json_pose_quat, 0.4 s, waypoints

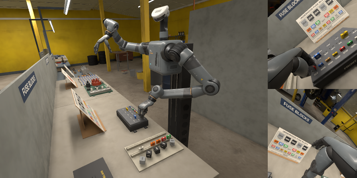R 505 -161 547, 0 0 -100, 100 0 0, 96, tips 17 -13 122, 29 106 123, 6 107 125, -18 107 121. L 301 153 80, 12 1 -99, -98 -17 -12, 0, tips 14 -48 120, 24 -58 125, 6 -51 123, -14 -43 56. Base. Camera 586 1027 626, -24 -91 -33, -96 28 -6
{"right": {"position": [0.505, -0.161, 0.547], "rotation": [0.000, -0.707, -0.707, 0.000], "gripper": 0.096, "thumb": [0.017, -0.013, 0.122], "index": [0.029, 0.106, 0.123], "middle": [0.006, 0.107, 0.125], "ring": [-0.018, 0.107, 0.121]}, "left": {"position": [0.301, 0.153, 0.080], "rotation": [0.044, -0.764, 0.642, -0.042], "gripper": 0.000, "thumb": [0.014, -0.048, 0.120], "index": [0.024, -0.058, 0.125], "middle": [0.006, -0.051, 0.123], "ring": [-0.014, -0.043, 0.056]}, "base": [0.000, 0.000, 0.000]}

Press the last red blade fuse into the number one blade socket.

{"left": {"position": [0.298, 0.153, 0.083], "rotation": [0.043, -0.760, 0.647, -0.042], "thumb": [0.025, -0.086, 0.093], "index": [0.022, -0.030, 0.112], "middle": [0.006, -0.031, 0.110]}}
